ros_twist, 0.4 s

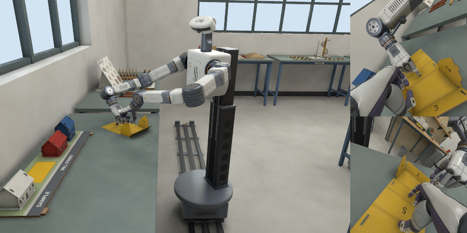R 593 -52 15, 1 0 -100, -50 86 0, 47, tips 14 5 124, 15 90 124, 6 43 75, -10 41 66, -21 39 60. L 571 57 64, 2 -3 -100, -49 87 -4, 4, tips 19 -33 106, 18 -61 108, 7 -43 74, -10 -40 66, -22 -39 60. Base. Camera 918 1499 673, -38 -85 -36, -92 40 2

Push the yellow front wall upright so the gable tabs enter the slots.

right_twist: {linear: {x: 0.000, y: 0.000, z: 0.000}, angular: {x: 0.00, y: 0.00, z: 0.00}}
right_gripper: {position: 0.032}
right_thumb: {thumb_x: 0.000, thumb_y: 0.000, thumb_z: 0.000}
right_index: {index_x: 0.000, index_y: 0.000, index_z: 0.000}
right_middle: {middle_x: 0.000, middle_y: 0.000, middle_z: 0.000}
right_ring: {ring_x: 0.000, ring_y: 0.000, ring_z: 0.000}
right_little: {little_x: 0.000, little_y: 0.000, little_z: 0.000}
left_twist: {linear: {x: 0.107, y: 0.060, z: 0.058}, angular: {x: -0.20, y: 0.37, z: 0.01}}
left_gripper: {position: 0.004}
left_thumb: {thumb_x: -0.002, thumb_y: -0.001, thumb_z: 0.000}
left_index: {index_x: 0.000, index_y: 0.000, index_z: 0.000}
left_middle: {middle_x: 0.000, middle_y: 0.000, middle_z: 0.000}
left_ring: {ring_x: 0.000, ring_y: 0.000, ring_z: 0.000}
left_little: {little_x: 0.000, little_y: 0.000, little_z: 0.000}
cmd_vel: {linear: {x: 0.000, y: 0.000}, angular: {z: 0.000}}
